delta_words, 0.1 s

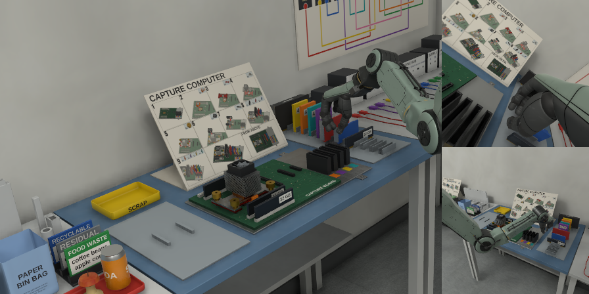R 279 601 1637, -10 99 11, -63 -15 76, 13, tips 19 40 148, 30 72 150, 8 72 150, -13 48 80. Base. Camera 1493, -4 36 93, 99 11 0

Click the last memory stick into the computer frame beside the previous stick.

R right 46 down 1 away 27 tipaway 1 tipleft 1 open 1t500500500i500499500m500500500r500500500 B500500500
